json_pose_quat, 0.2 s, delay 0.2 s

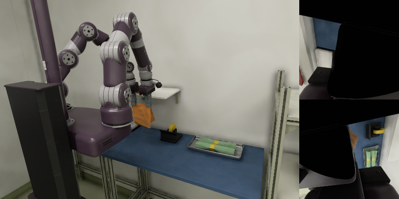R 412 -117 1145, 11 4 -99, 99 0 11, 2. L 410 -15 1143, 11 -3 -99, -99 -1 -11, 5. Base. Camera -502 -695 1480, 82 51 -27, 51 -86 -6
{"right": {"position": [0.412, -0.117, 1.145], "rotation": [0.025, 0.706, 0.706, 0.050], "gripper": 0.002}, "left": {"position": [0.410, -0.015, 1.143], "rotation": [0.029, -0.709, 0.703, -0.047], "gripper": 0.005}, "base": [0.000, 0.000, 0.000]}

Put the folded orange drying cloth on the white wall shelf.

{"right": {"position": [0.413, -0.118, 1.185], "rotation": [0.025, 0.707, 0.705, 0.050], "gripper": 0.000}, "left": {"position": [0.410, -0.015, 1.184], "gripper": 0.007}}
